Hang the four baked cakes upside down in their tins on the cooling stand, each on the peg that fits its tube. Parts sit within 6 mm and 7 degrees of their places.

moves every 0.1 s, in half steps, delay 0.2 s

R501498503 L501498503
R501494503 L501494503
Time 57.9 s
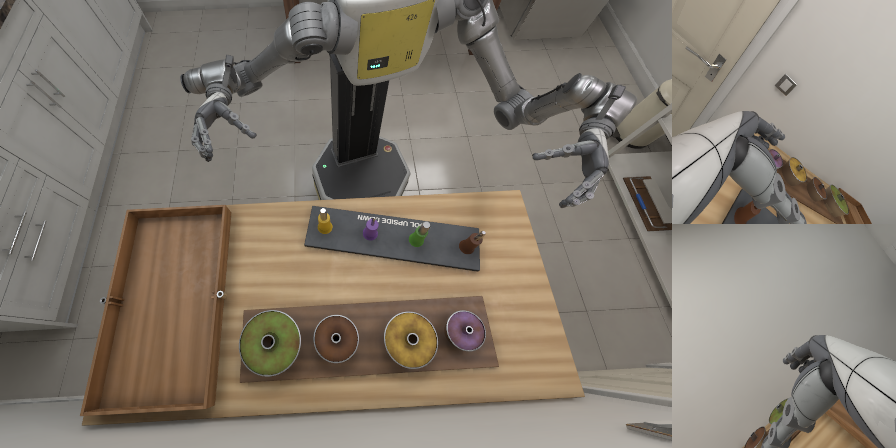C567 R433654369564518425431471434104t509490633i525612635m507613635r489613631e412713486 L622653343408522466464491593104t509510633i525388635m507387635r489387631e650708442

R501482503e499486497 L501484503e500484500
R501468503e503470499 L501468503e500470500
R501456503e500458500 L501454503e500456500
R500446504e494452495 L500446504e502452496
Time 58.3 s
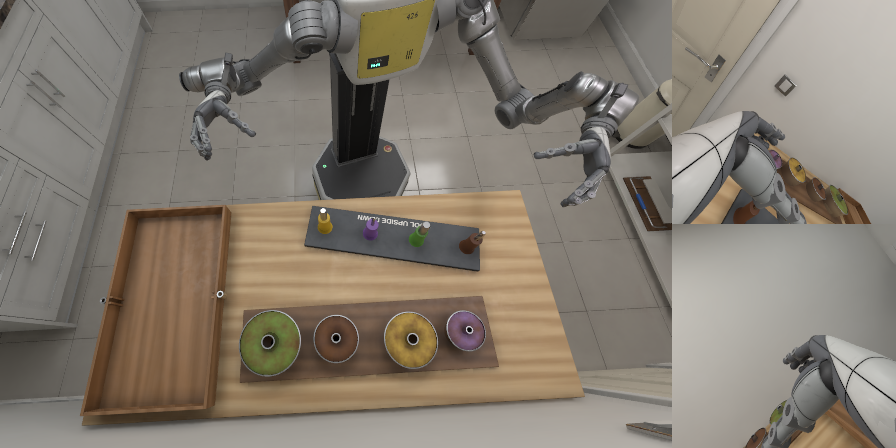C567 R433651369564518425431471434104t509490633i525612635m507613635r489613631e412712485 L622651343408522466464490593104t509510633i525388635m507387635r489387631e650707442

R501446503e492452494 L501448503e502452496
R501452503e495454496 L501450503e502454496
R501456503e499458497 L501456503e499458497
R501458503e501460498 L501458503e498460499
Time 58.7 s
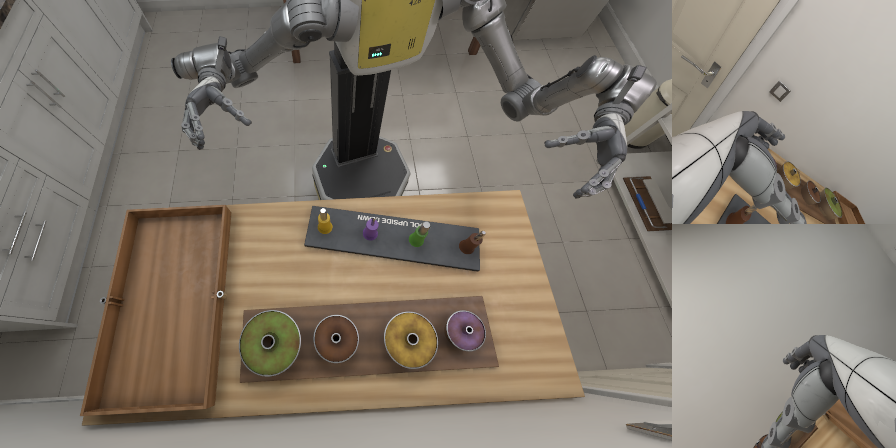C567 R433641369564518425431471434104t509490633i525612635m507613635r489613631e411702485 L622640343408522466464491593104t509510633i525388635m507387635r489387631e650697441

R501458503e501460498 L501460503e499460502
R501456503e501458498 L501456503e500458500
R503456504e501458498 L503456504e500458500
R503460504e502460501 L503460504e497460501
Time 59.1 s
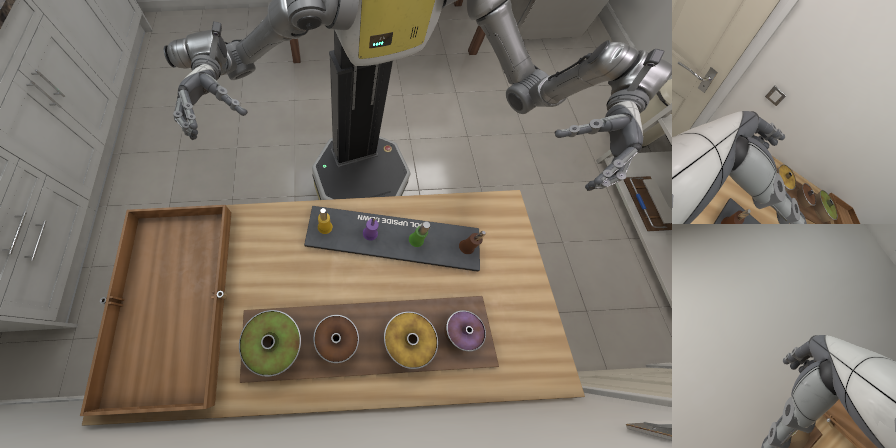C567 R433632369564518425431471434104t509490633i525612635m507613635r489613631e411693485 L622631343408522466464491593104t509510633i525388635m507387635r489387631e650688441

R501470503e509466504 L501470503e496468505
R500484504e507482503
hold
R501498503
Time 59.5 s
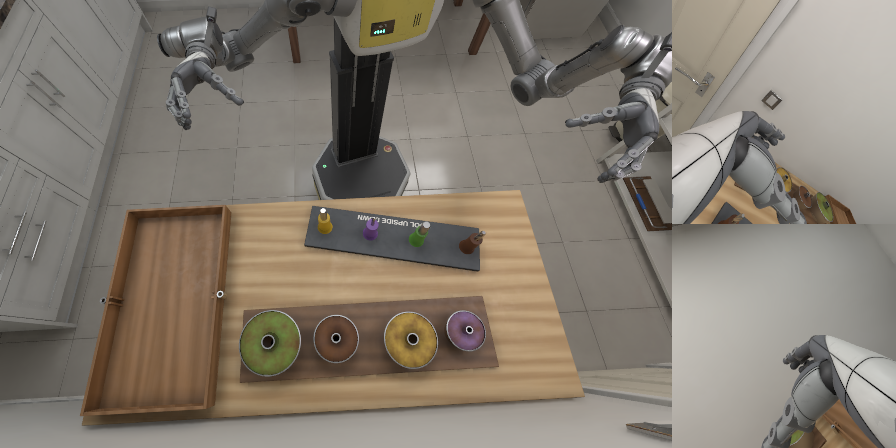C567 R434624369564518425431471434104t509490633i525612635m507613635r489613631e412684485 L622624343408522466464491593104t509510633i525388635m507387635r489387631e650679442

L501496503
hold
hold
B503499494
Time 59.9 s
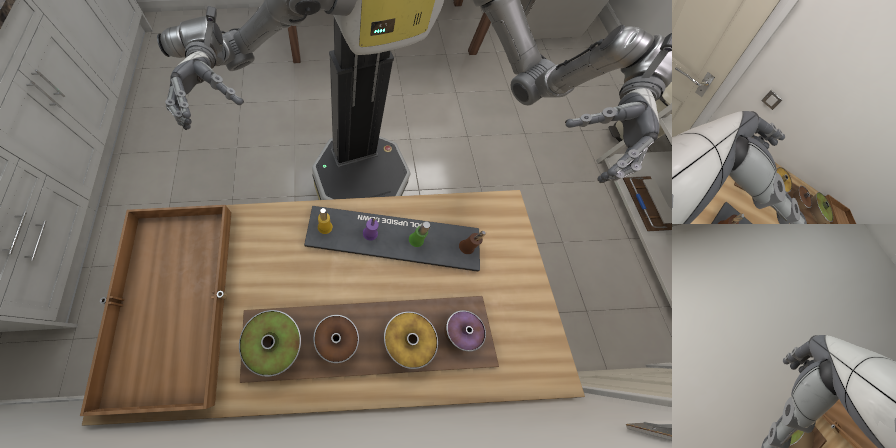C567 R434624369564518425431471434104t509490633i525612635m507613635r489613631e412684486 L622624343408522466464491593104t509510633i525388635m507387635r489387631e650679442

B509496481
B516492465
B523488451
B528486440
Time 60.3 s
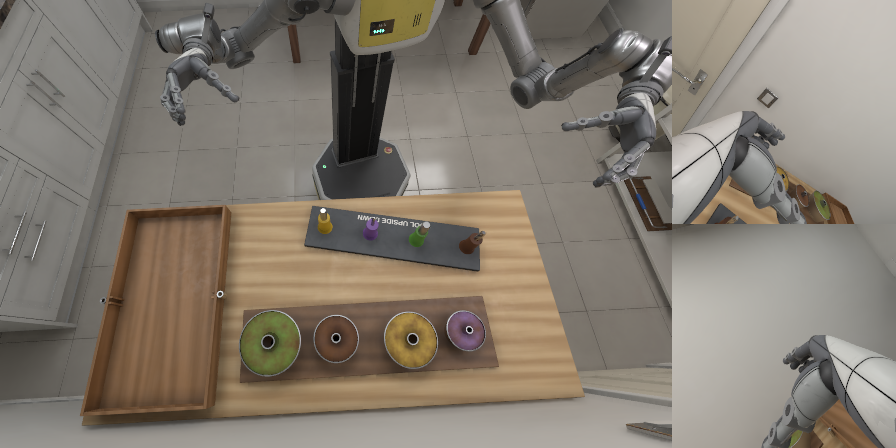C567 R429624372561518423428471437104t509490633i525612635m507613635r489613631e412684487 L617624338407521470467491594104t509510633i525388635m507387635r489387631e648679437

B531484433
B533483429
B532483429
B530484434
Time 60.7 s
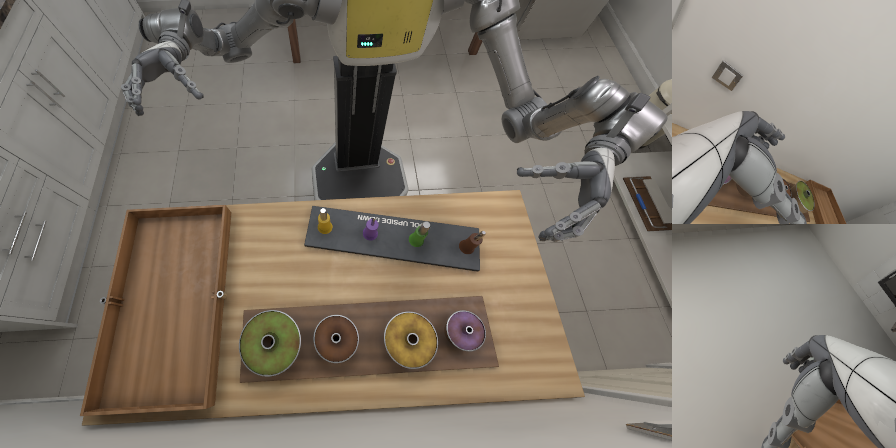C567 R405624377546518413418471451104t509490633i525612635m507613635r489613631e410684494 L584624310403522487485490598104t509510633i525388635m507387635r489387631e635679406

B527486442
B522489453
B515493466
B508496482
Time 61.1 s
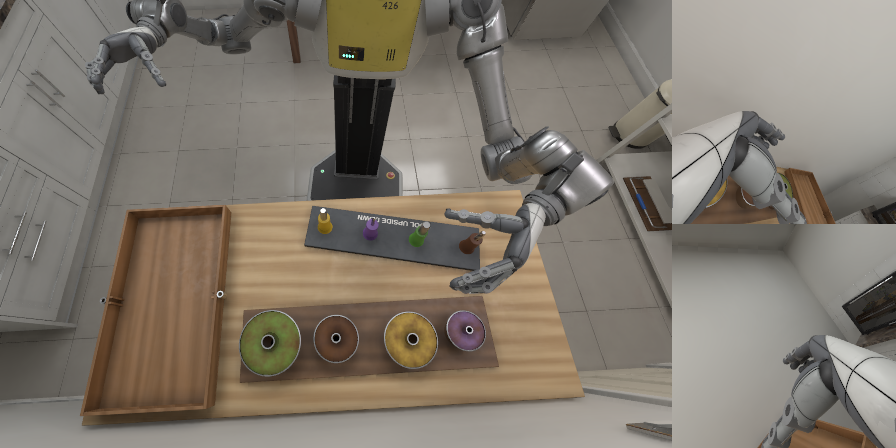C567 R382625389529518406410471467104t509490633i525612635m507613635r489613631e409684504 L545624290403522506504490599104t509510633i525388635m507387635r489387631e612679373

hold
hold
hold
hold
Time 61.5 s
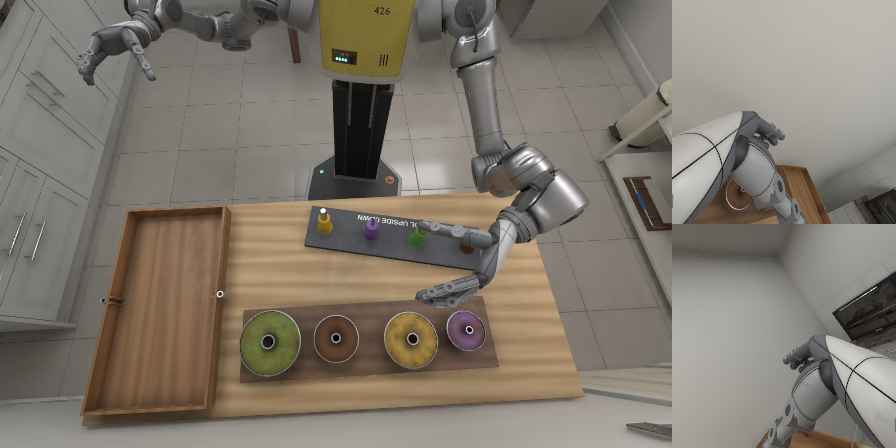C567 R378624394524518405409471471104t509490633i525612635m507613635r489613631e410684507 L535624287403522510508491599104t509510633i525388635m507387635r489387631e604679363

hold
hold
hold
hold
